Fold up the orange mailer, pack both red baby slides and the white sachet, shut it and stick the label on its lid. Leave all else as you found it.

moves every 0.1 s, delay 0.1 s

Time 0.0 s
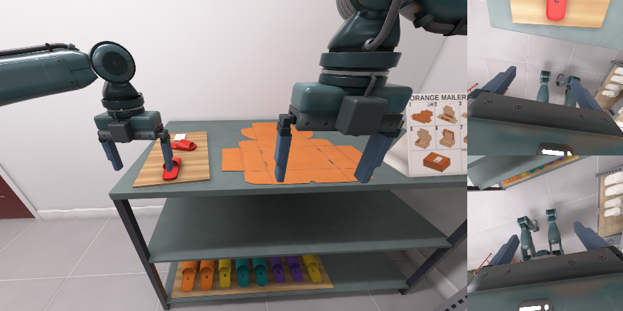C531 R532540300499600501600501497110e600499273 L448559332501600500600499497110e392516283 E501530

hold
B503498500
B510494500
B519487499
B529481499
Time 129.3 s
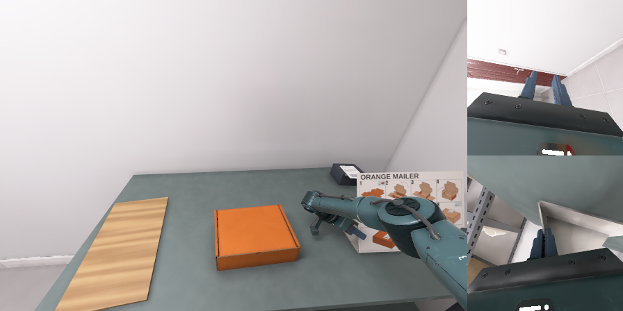C531 R614639343582551475496549587003e583566299 L316610297442526577524596486030e366531220 E501530

R495500465499499500500
R495500466499499500500
R495500468499499500500
R496500474499499500500
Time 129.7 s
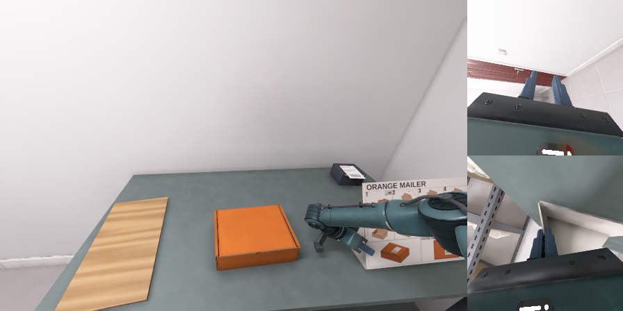C531 R612639329583551478492549587003e595560295 L316610297442526577524596486030e366531220 E501530

R496500479
R497499485499500499500
R498499489
R500499494
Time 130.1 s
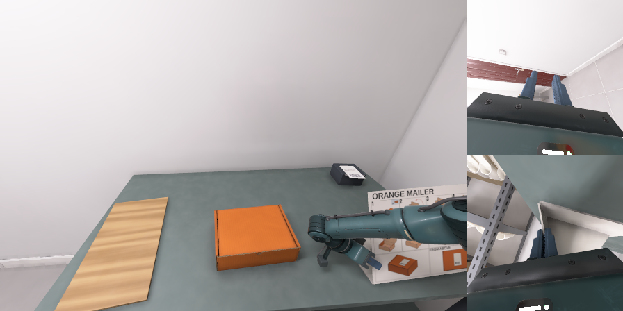C531 R610639320583552480491549587003e600558292 L316610297442526577524596486030e366531220 E501530

R500500498499500499527
hold
R500500500500500500500
hold
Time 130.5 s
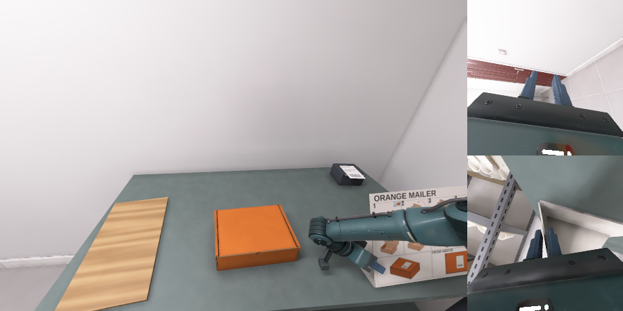C531 R610639319583551479491550586016e600558291 L316610297442526577524596486030e366531220 E501530

hold
hold
R497498501
R482489505
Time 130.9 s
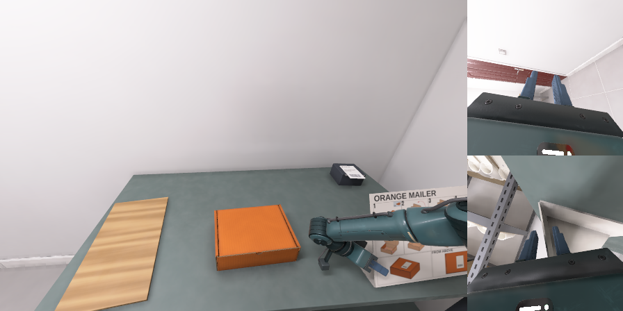C531 R610639319583551479491550586030e600558291 L316610297442526577524596486030e366531220 E501530

R465480507501500501500
R454480498505502509497
R450484487509504517500e508484497
R450487482512505521500
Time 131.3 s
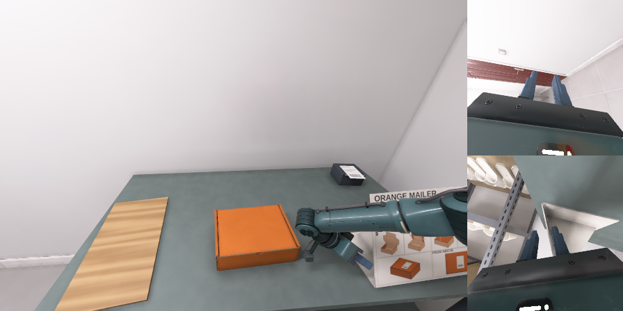C531 R594632319578560481488544589027e598555293 L316610297442526577524596486030e367531220 E501530

R450488482512505522500
R449488482512505523500
R449488481512505523500
R449489481512505522500
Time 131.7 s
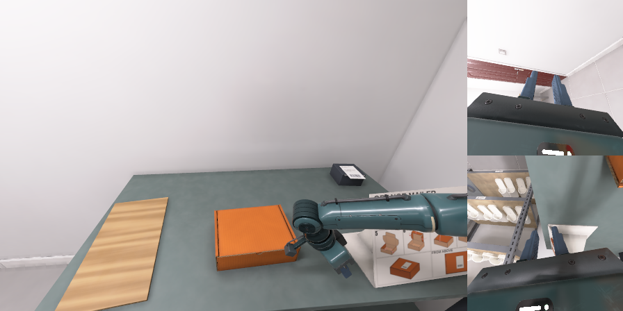C531 R571626312553584491483521596027e604551289 L316610297442526577524596486030e366531220 E501530

R449489481512505522500e508497494
R449489482512505523500
R448488482511505523500
R448489482511505523500
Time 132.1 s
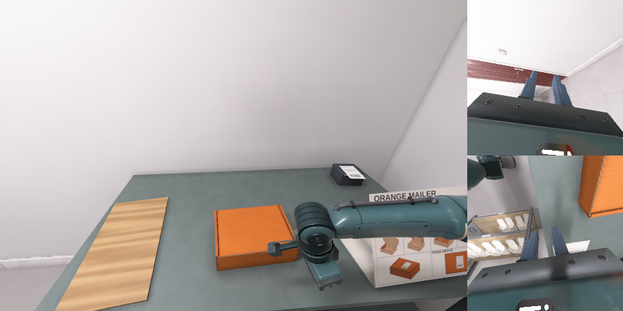C531 R549621304522597505487498599027e608550287 L316610297442526577524596486030e366531220 E501530

R452490483511505521500
R470493490507503513500
hold
R499500500500500501500
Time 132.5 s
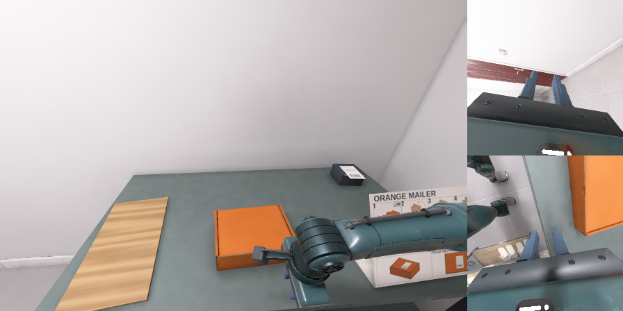C530 R532617299499598518494482598027e607553287 L316610297442526577524596486030e366531220 E501530

hold
hold
hold
B500500498
B500500494
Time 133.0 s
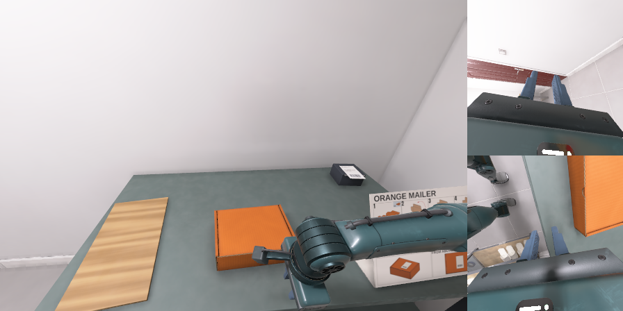C530 R532617298499598517494483598027e607553287 L316610297442526577524596486030e366531220 E501530

B500500487
B500500480
B500500474
B500500468
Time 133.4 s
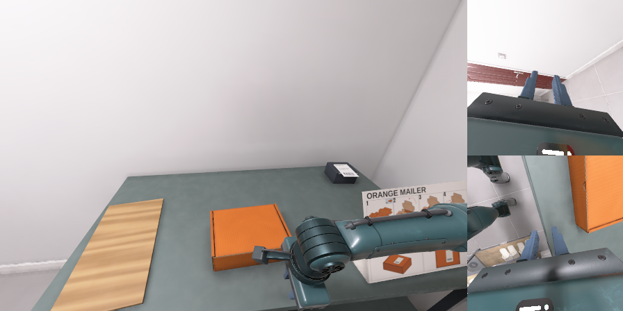C530 R532617299499598517494483598027e607553287 L316610297442526577524596486030e366531220 E501530

B500500461
B500500454
B500500449
B500500444
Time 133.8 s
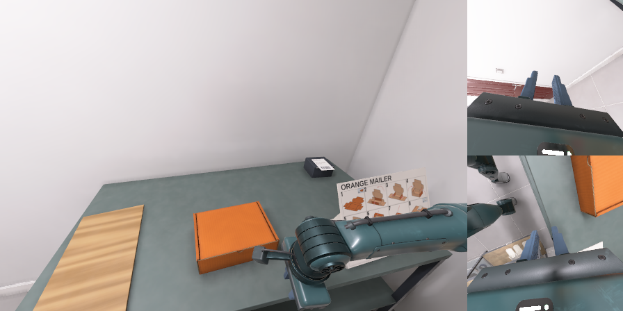C530 R532617299499598517494483598027e607553287 L316610297442526577524596486030e366531220 E501530

B500500440
B500500435
B500500430
B500500426
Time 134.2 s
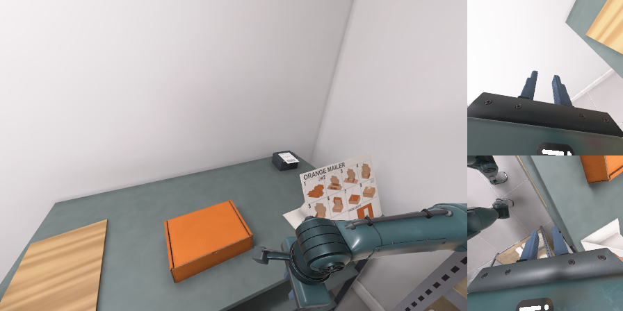C531 R532617299499598517494483598027e607553287 L316610297442526577524596486030e366531220 E501530

B500500424
B500500421
B500500419
B500500418
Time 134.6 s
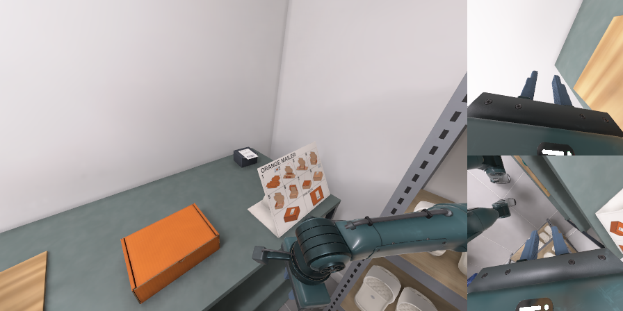C531 R532617299499598517494483598027e607553287 L316610297442526577524596486030e366531220 E501530

B500500417
B500500416
B500500416
B500500417
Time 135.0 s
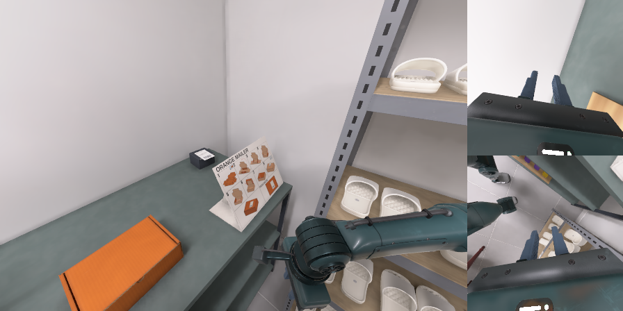C531 R532617299499598517494483598027e607553287 L316610297442526577524596486030e366531220 E501530

B500500418
B500500420
B500500422
B500500425
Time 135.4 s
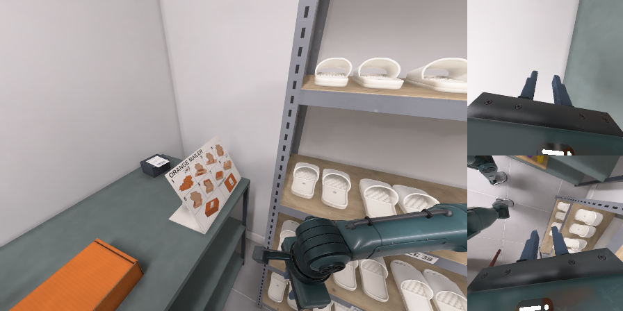C531 R532617299499598517494483598027e607553287 L316610297442526577524596486030e366531220 E501530

B500500429
B500500433
B500500437
B500500441
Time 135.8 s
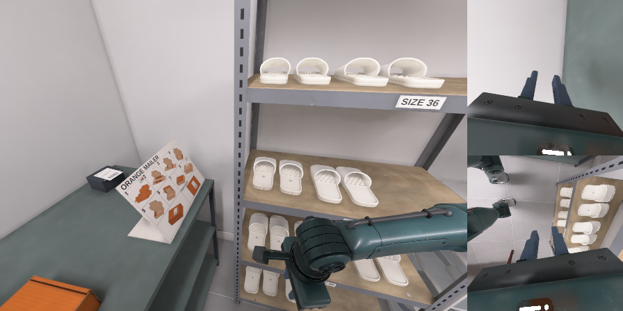C531 R532617299499598517494483598027e607553287 L316610297442526577524596486030e366531220 E501530

B500500446
B500500452
B500500457
B500500463
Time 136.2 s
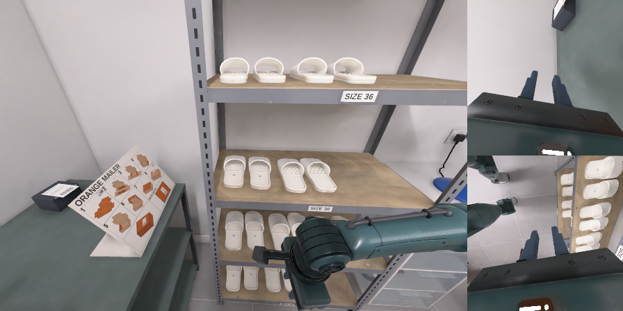C531 R532617299499598517494483598027e607553287 L316610297442526577524596486030e366531220 E501530

B500500470
B500500477
B500500483
B500500490
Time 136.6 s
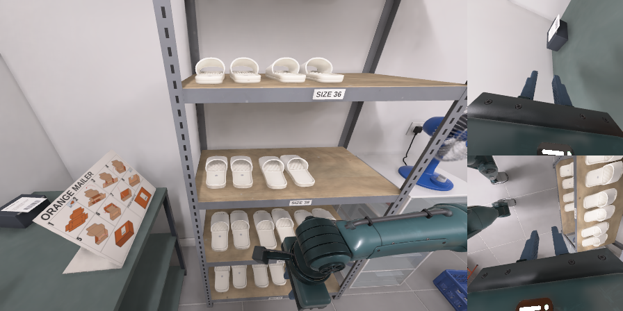C531 R532617299499598517494483598027e607553287 L316610297442526577524596486030e366531220 E501530

B501500496
B509501499
B522502501
B536503501
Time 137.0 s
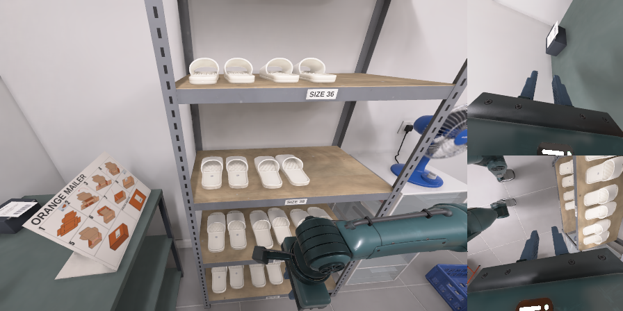C530 R532617299499598518494482598027e607553288 L316610297442526577524596486030e366531221 E501530

B548503501
B556504500
B559505501
B558505501
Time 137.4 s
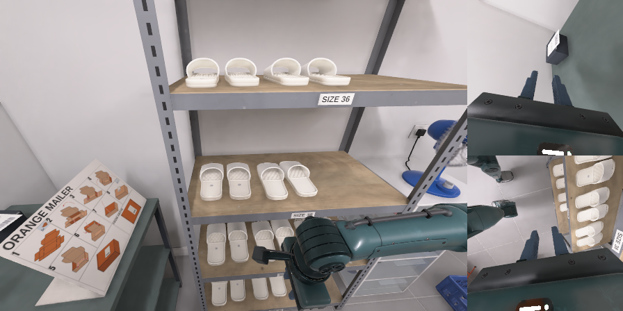C530 R532617299499598517494482598027e607553287 L316610297442526577524596486030e366531220 E501530

B554504501
B547504501
B536503501
B522502500
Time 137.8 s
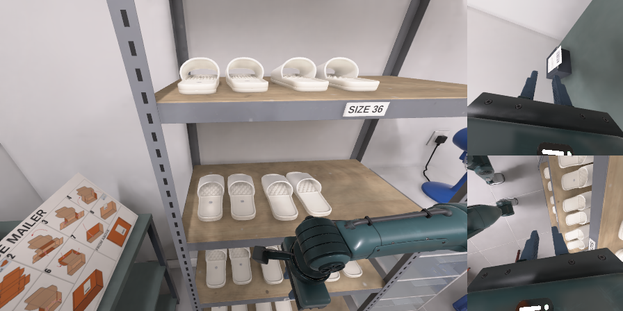C531 R532617298499599517494483598027e607553287 L316610297442526577524596485030e366531220 E501530

hold
hold
hold
hold
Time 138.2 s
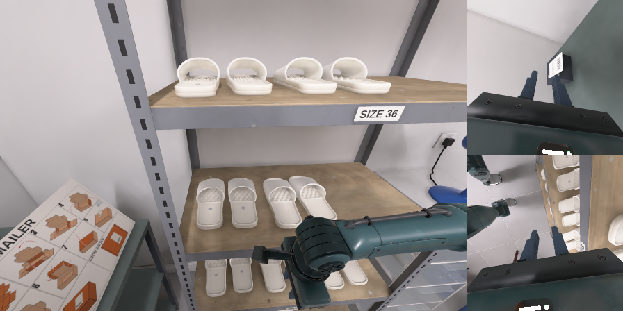C531 R532617299499599517494483598027e607553287 L316610297442526577524596486030e366531220 E501530

hold
hold
hold
E502500
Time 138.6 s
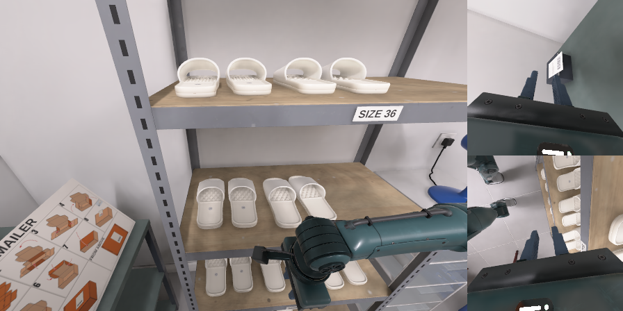C531 R532617298499598517494483598027e607553287 L316610297442526577524596486030e366531220 E501530

E517500
E544500
E576500
E607500
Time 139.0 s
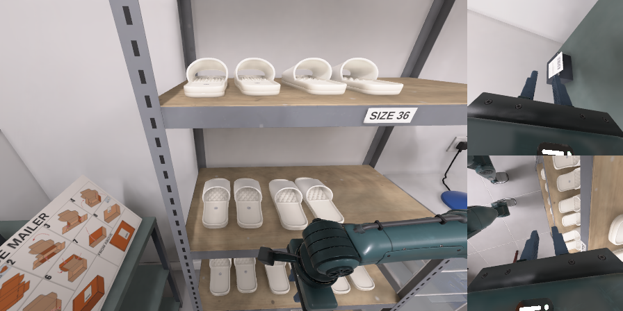C531 R537617296500598517501483598027e611553280 L321610309447526581523596484030e366531229 E505530

E631501
E646501
E650501
E643500
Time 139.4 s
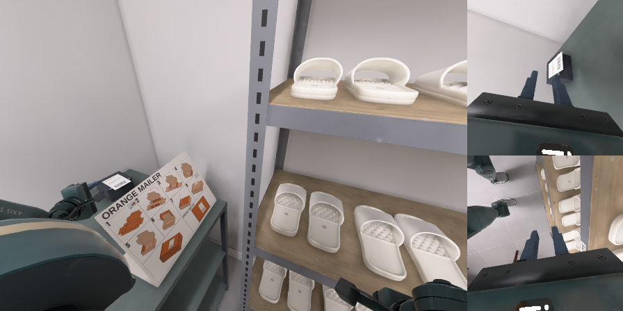C531 R567617268509598515549483585027e623553217 L386610386494526596512596475030e386531294 E534530

E626500
E599500
E564500
hold
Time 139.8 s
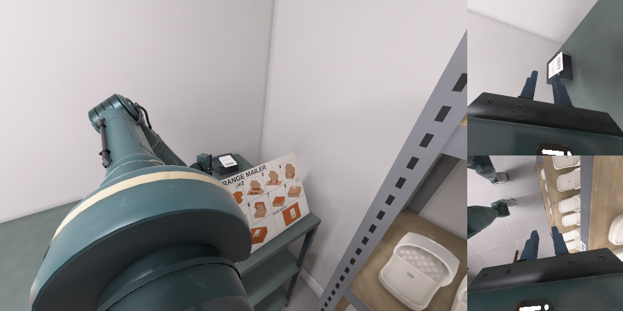C531 R580617224515598508588483545027e600553151 L491610421547526584496596472030e441531344 E567530

hold
hold
hold
hold
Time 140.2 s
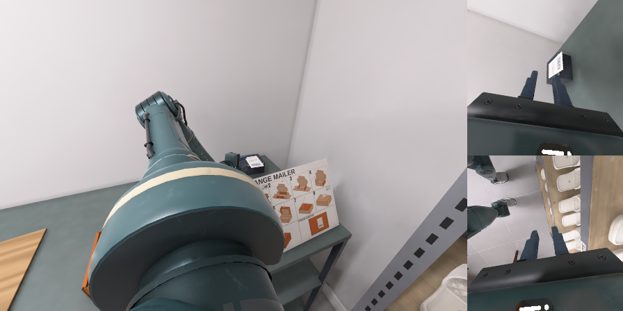C531 R579617215516598506592483535027e591553140 L514610421556526578493596473030e455531350 E574530

hold
L501502502
L508513511
L515525521
L519531526
L518531527
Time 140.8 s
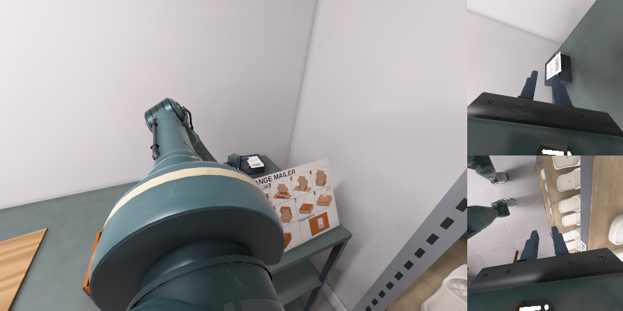C531 R579617215516598506592483535027e591553140 L517615426556526578493596473030e460537353 E574530

L518531525
L517529523
L511518514
L503506505
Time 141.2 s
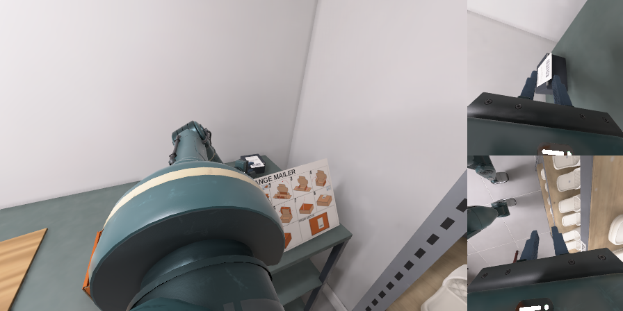C531 R579617215516598506592483535027e591553140 L525629437556526578494596473030e472553357 E574530

hold
hold
hold
hold
L499500500
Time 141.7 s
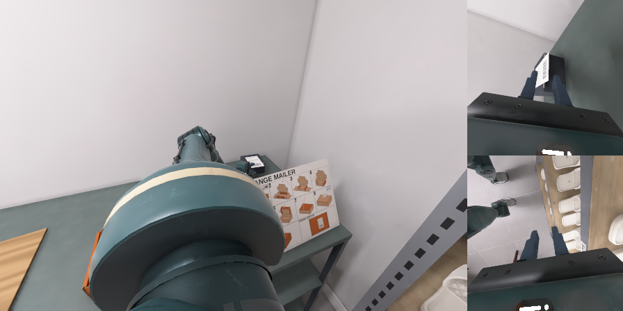C531 R579617215516598506592483535027e591553140 L526631438556526579493596473030e473555357 E574530

hold
hold
hold
L501505505
L503509511501501500500
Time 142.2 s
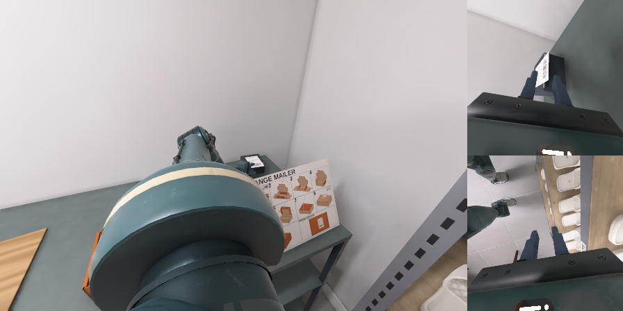C531 R579617215516598506592483535027e591553140 L525631438556526579493596473030e473555357 E574530

L507509513
L510504515
L511500515
L510500514500500500470
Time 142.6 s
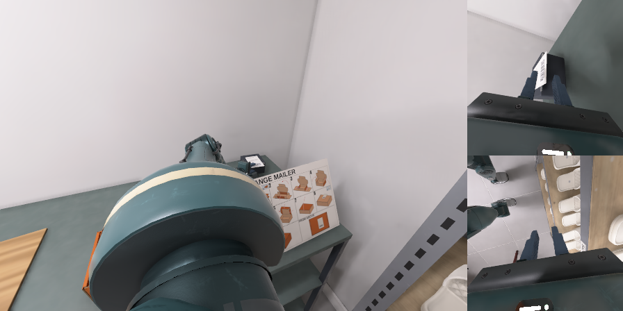C531 R579617215516598506592483535027e591553140 L528634444557526578493596474030e478561356 E574530

L506499509
L502498504
hold
hold
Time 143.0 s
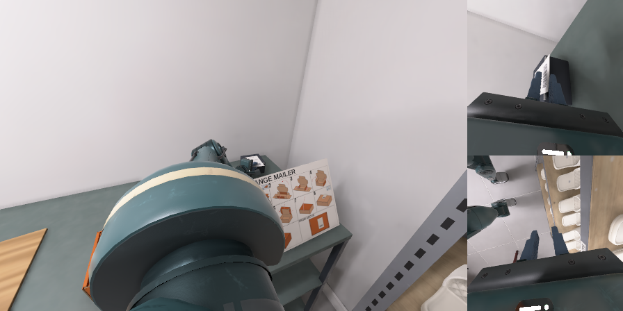C531 R579617215516598506592483535027e591553140 L531633448557526578493596473011e482565356 E574530

hold
hold
hold
L500495499499500500500
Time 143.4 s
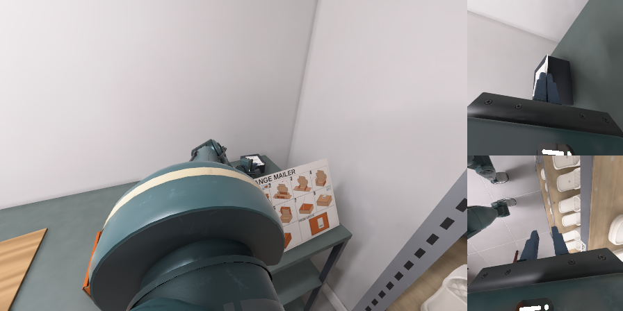C531 R579617215516598506592483535027e591553140 L531633448557525579494596474000e482565356 E574530

L500488498
L499482498
L498480497
L489474487
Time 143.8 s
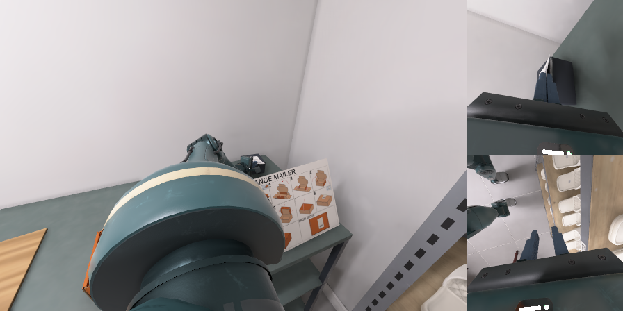C531 R579617215516598506592483535027e591553140 L531629447557526578494596473000e478560357 E574530

L479467474499499500500
L474467464
L473474458
L473484455e470468486
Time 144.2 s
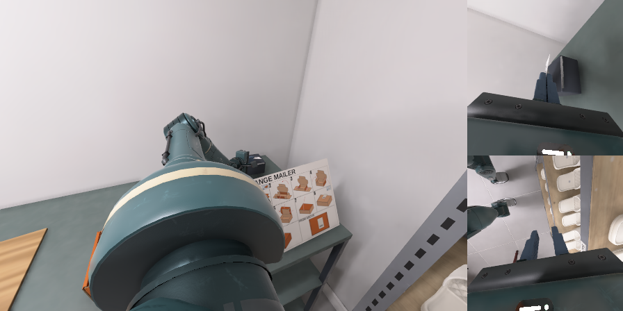C531 R580617215516598506592483535027e591553140 L523616437556526579494596472000e465543355 E574530

L475492456
L484497472
L494499490
hold
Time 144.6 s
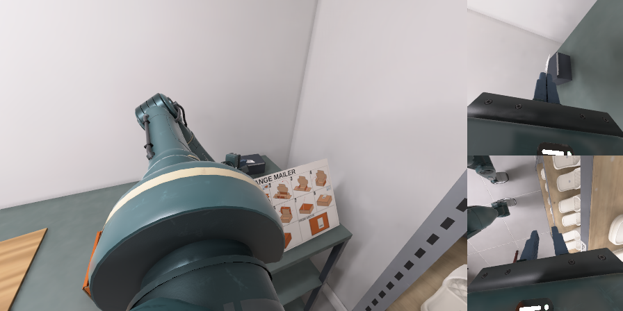C531 R580617215516598506592483535027e591553140 L514611421556526578494596473000e455532350 E574530

hold
B499500500
B492499500
B479498500
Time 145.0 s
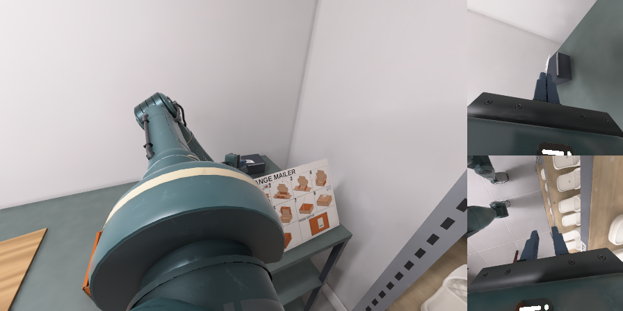C531 R579617215516598506592483535027e591553140 L513611420556526578494596473000e454532350 E574530

B465497500
B453496500
B444495500
B440495500
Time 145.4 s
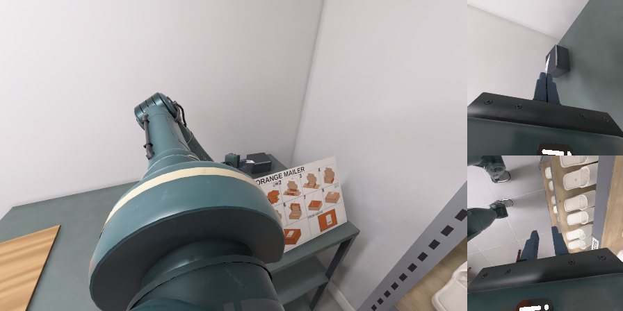C531 R579617215516599506592483535027e590553140 L513611420556526578494596473000e454532350 E574530

B441495500
B446496500
B455496499
B466497499
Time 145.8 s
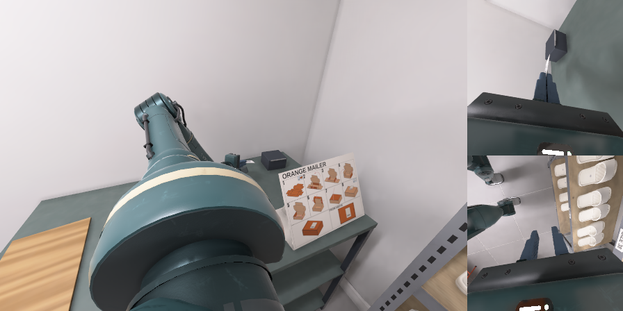C531 R580617215516598506592482535027e591553140 L514611420556526578494596473000e455532350 E574530

B479498500
hold
B501500505
B502500511
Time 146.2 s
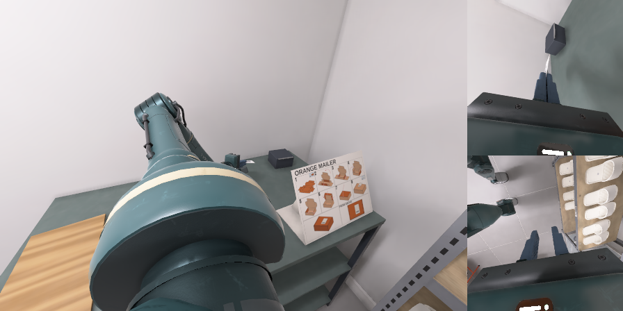C531 R580617215517598506592482535027e591553140 L514610420557526578494596473000e455532350 E574530

B500500518
B499500524
B500500531
B500500537
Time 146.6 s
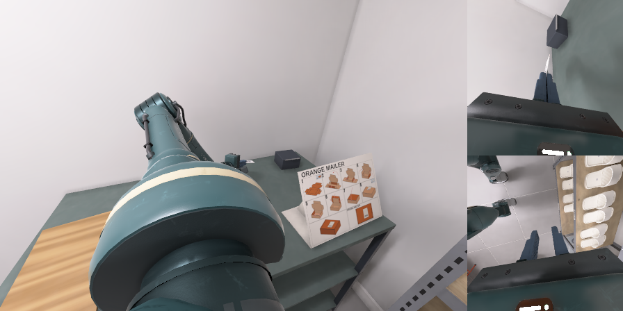C531 R580617215516598506592483535027e591553140 L514611420556526578494596473000e455532350 E574530

B500500544
B499500549
B499500554
B500500559
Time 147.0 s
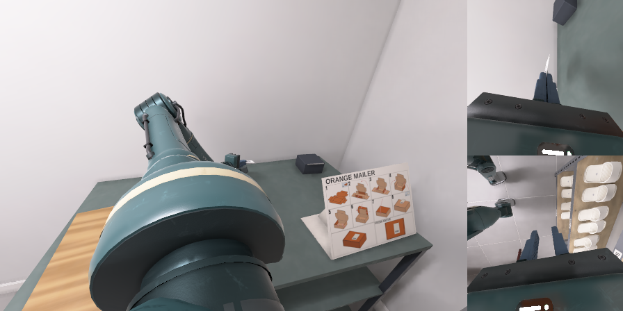C531 R579617215516598506592483535027e591553140 L513611420556526578494596473000e454532350 E574530

B500500564
B500500569
B500500573
B500500575
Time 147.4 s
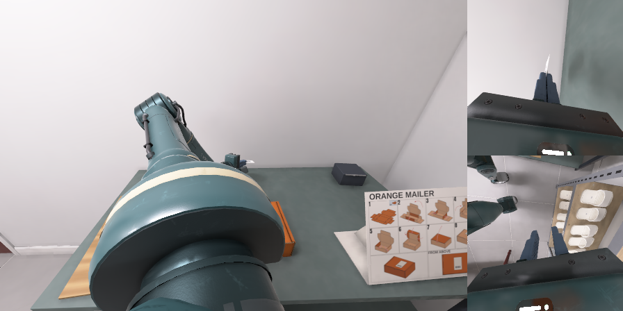C531 R579617215516599506592483535027e590553140 L513611420556526578494596473000e454532350 E574530

B500500578
B500500580
B500500582
B500500583
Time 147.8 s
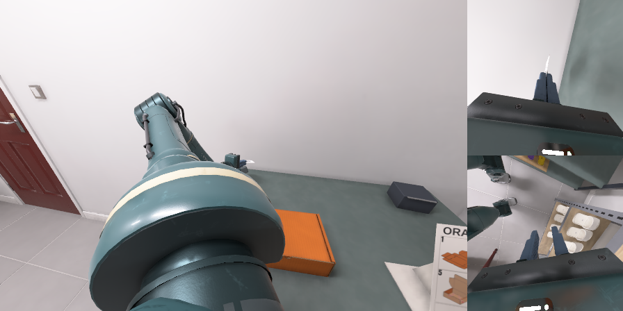C531 R579617215516599506592483535027e591553140 L513611420556526578494596473000e454532350 E574530

B500500584
B500500584
B500500583
B500500582
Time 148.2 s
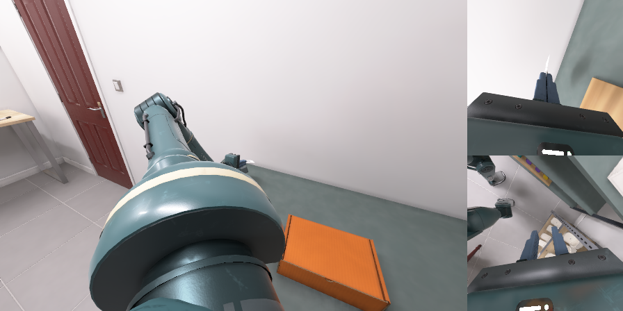C531 R579617215516599506592483535027e591553140 L513611420557526578494596473000e454532350 E574530

B500500581
B500500578
B500500575
B500500573
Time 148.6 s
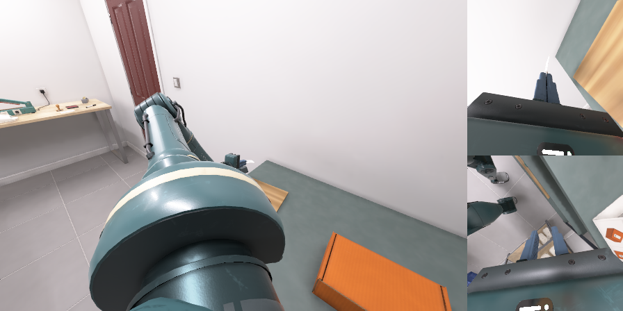C531 R579617215516599506592483535027e591553140 L513611420557526578494596473000e454532350 E574530

B500500569
B500500565
B500500560
B500500555
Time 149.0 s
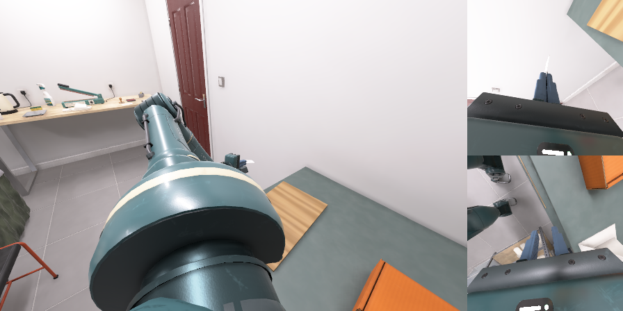C531 R579617215516599506592483535027e591553140 L513611420557526578494596473000e454532350 E574530

B500500549
B500500544
B500500538
B500500532
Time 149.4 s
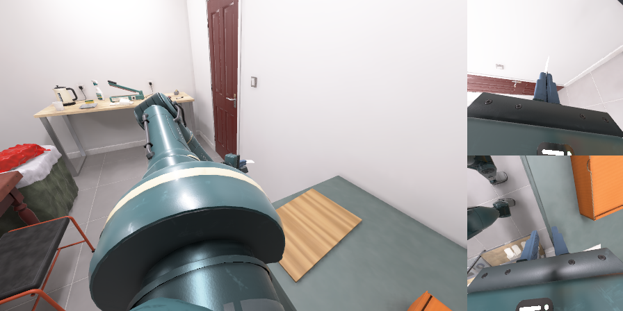C531 R579617215516598506592483535027e591553140 L513611420557526578494596473000e454532350 E574530

B500500526
B500500519
B500500512
B500500505
